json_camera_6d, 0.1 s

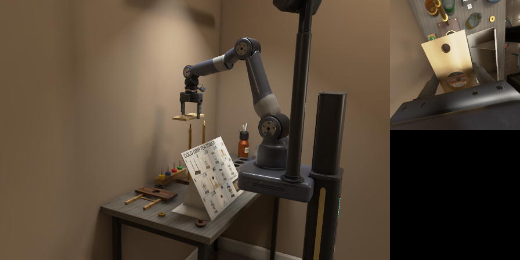R -22 -73 1763, -2 98 17, 89 10 -45, 80. Base. Camera 614, 3 -98 -18
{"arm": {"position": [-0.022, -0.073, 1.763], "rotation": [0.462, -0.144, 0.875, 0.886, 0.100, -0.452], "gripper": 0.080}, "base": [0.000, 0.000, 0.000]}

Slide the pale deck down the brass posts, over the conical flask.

{"arm": {"position": [-0.020, -0.063, 1.768], "rotation": [0.478, -0.142, 0.867, 0.878, 0.102, -0.467], "gripper": 0.068}, "base": [0.000, 0.000, 0.000]}
